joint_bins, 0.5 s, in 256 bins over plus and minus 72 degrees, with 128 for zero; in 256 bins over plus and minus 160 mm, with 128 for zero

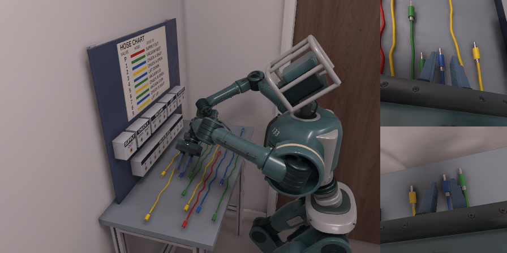R joints 111 47 -128 88 -109 94 -52, 512 -446 866, 1 -67 -74, -100 -2 0, 24. L joints 105 -13 -122 64 -86 102 -37, 509 34 859, 18 66 -73, 96 -27 -1, 26. Torso joints 279. Base. Camera 69 1068 1618, 32 -84 -44, -94 -33 -5

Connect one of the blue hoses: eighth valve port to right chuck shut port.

127 128 128 127 128 128 129 55 128 128 128 128 128 128 128 61 128 128 128 128
